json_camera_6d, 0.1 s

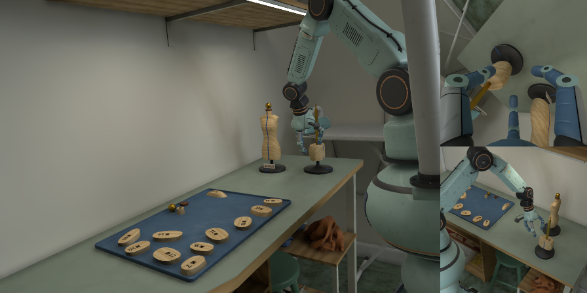R 364 -9 1401, 32 83 45, -94 23 24, 70, tips 0 -43 146, 37 21 146, -37 21 146. Base. Camera 419, -9 -98 -19
{"arm": {"position": [0.364, -0.009, 1.401], "rotation": [-0.098, 0.501, -0.860, -0.942, 0.231, 0.242], "gripper": 0.070, "thumb": [0.000, -0.043, 0.146], "index": [0.037, 0.021, 0.146], "middle": [-0.037, 0.021, 0.146]}, "base": [0.000, 0.000, 0.000]}

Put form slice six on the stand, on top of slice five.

{"arm": {"position": [0.332, -0.002, 1.360], "rotation": [-0.172, 0.464, -0.869, -0.933, 0.206, 0.294], "gripper": 0.064, "thumb": [0.000, -0.041, 0.146], "index": [0.035, 0.020, 0.146], "middle": [-0.035, 0.020, 0.146]}, "base": [0.000, 0.000, 0.000]}
